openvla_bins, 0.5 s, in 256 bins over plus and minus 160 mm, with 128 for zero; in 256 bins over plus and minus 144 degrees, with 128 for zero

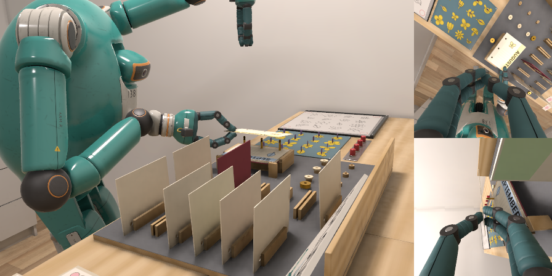R 59 -18 1054, 99 9 12, -11 98 15, 0, tips 0 -6 145, 12 7 147, -12 8 146. L 107 -266 1105, 5 96 26, 3 26 -96, 0, tips 0 5 145, 12 -3 146, -12 -3 146. Base. Camera 375, -5 -96 -26

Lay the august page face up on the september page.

120 133 131 128 128 128 1 128 128 128 128 128 128 128 128 128 128 128 128 128 128 128 0 128 128 128 128 128 128 128 128 128 128 128 128
